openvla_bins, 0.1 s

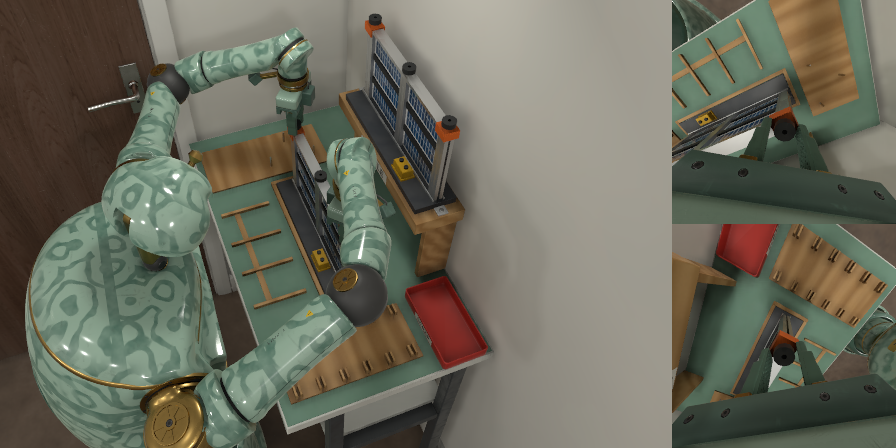R 28 14 1309, 0 61 79, -46 70 -54, 35. L -94 -234 1502, -1 62 79, 28 -76 59, 35. Base. Camera 1259, 1 -61 -79

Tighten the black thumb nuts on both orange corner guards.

128 128 128 128 127 127 0 128 128 128 128 128 128 0 128 128 128
